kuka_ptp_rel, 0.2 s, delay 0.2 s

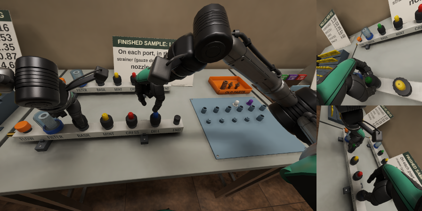R joints 71 54 -42 137 73 -90 37, 392 -97 167, 0 0 -100, 82 57 0, 13, tips 15 27 125, 15 67 125, 7 43 74, -10 40 66, -22 39 60. L joints 140 36 -127 126 74 -73 111, 463 116 95, 0 -1 -100, -92 -38 1, 28, tips 15 -26 124, 24 -70 125, 5 -69 124, -10 -43 56, -22 -42 51. Torso joints 220. Base. Head -19 36. Camera 148 -28 408, 67 -26 -69, -32 -95 5

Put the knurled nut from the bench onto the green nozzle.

R: PTP_REL {A1 -0.09, A2 0.16, A3 0.11, A4 0.09, A5 0.08, A6 0.09, A7 -0.04}
L: PTP_REL {A1 -1.35, A2 6.62, A3 0.14, A4 -1.22, A5 5.39, A6 11.47, A7 -26.98}
L: GRIP(13.3)
L: SET_thumb({thumb_x 1.2, thumb_y 0.8, thumb_z -0.2})
